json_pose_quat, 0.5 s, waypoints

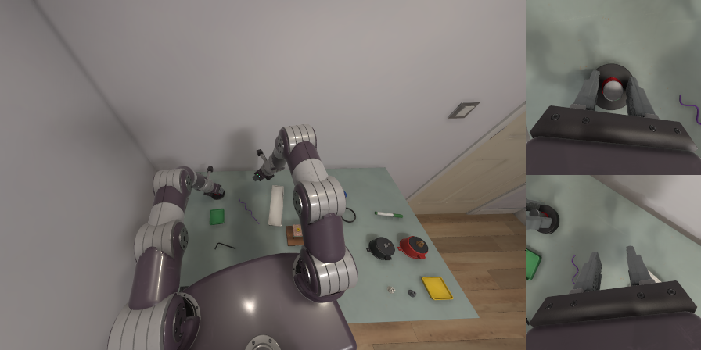R 584 -168 135, 46 24 -85, 48 -88 0, 42. L 628 66 33, 36 -24 -90, -55 -83 0, 44. Base. Camera 17 -22 865, 60 -18 -78, -29 -96 0
{"right": {"position": [0.584, -0.168, 0.135], "rotation": [0.064, -0.933, -0.237, -0.262], "gripper": 0.042}, "left": {"position": [0.628, 0.066, 0.033], "rotation": [0.063, 0.934, -0.282, 0.211], "gripper": 0.044}, "base": [0.000, 0.000, 0.000]}

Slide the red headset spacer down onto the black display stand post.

{"right": {"position": [0.584, -0.168, 0.134]}, "left": {"position": [0.628, 0.066, 0.045], "gripper": 0.042}}
